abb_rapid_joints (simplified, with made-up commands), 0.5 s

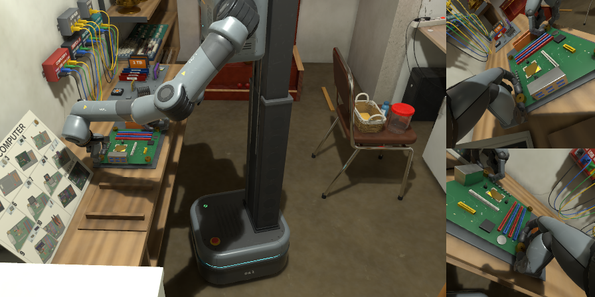R joints -4 23 -67 107 -32 -85 91, 342 -37 30, 0 -1 -100, 94 -35 0, 10, tips 15 28 108, 26 65 108, 6 44 66, -13 40 58. L joints 43 32 -54 67 92 -64 -77, 559 104 31, 1 0 -100, 18 98 1, 9, tips 17 -29 107, 26 -66 109, 6 -44 67, -13 -41 59. Torso joints 763. Base. Camera 365 1248 872, -18 -78 -60, -97 23 0
T_ROB_R: MoveAbsJ [-4.1,22.7,-67.2,107.2,-32.3,-84.7,91.1], v10, fine, tool0;
T_ROB_R: g_MoveTo 9.7;
T_ROB_R: Set_thumb [15.4,28.1,108.0];
T_ROB_R: Set_index [25.6,65.1,108.4];
T_ROB_R: Set_middle [5.6,43.6,66.5];
T_ROB_R: Set_ring [-13.3,40.4,58.4];
T_ROB_L: MoveAbsJ [42.8,32.2,-53.9,66.6,92.0,-63.7,-77.5], v10, fine, tool0;
T_ROB_L: g_MoveTo 8.9;
T_ROB_L: Set_thumb [17.2,-29.2,107.3];
T_ROB_L: Set_index [25.7,-65.5,108.6];
T_ROB_L: Set_middle [5.6,-43.6,67.2];
T_ROB_L: Set_ring [-13.3,-40.5,58.8];
Set_torso [762.9];
Set_base [0.0,0.0,0.0];

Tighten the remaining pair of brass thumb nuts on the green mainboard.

T_ROB_R: MoveAbsJ [7.9,44.5,-74.3,116.9,-14.7,-54.3,62.6], v200, fine, tool0;
T_ROB_R: g_MoveTo 0.0;
T_ROB_R: Set_thumb [20.6,50.7,97.5];
T_ROB_R: Set_index [24.4,45.9,98.5];
T_ROB_R: Set_middle [5.6,43.2,69.3];
T_ROB_R: Set_ring [-13.2,40.6,62.2];
T_ROB_L: MoveAbsJ [24.2,36.8,-48.6,89.1,50.3,-43.1,-12.1], v200, fine, tool0;
T_ROB_L: g_MoveTo 0.0;
T_ROB_L: Set_thumb [19.9,-47.1,100.0];
T_ROB_L: Set_index [24.5,-49.1,100.4];
T_ROB_L: Set_middle [5.6,-43.3,70.4];
T_ROB_L: Set_ring [-13.2,-40.7,62.0];
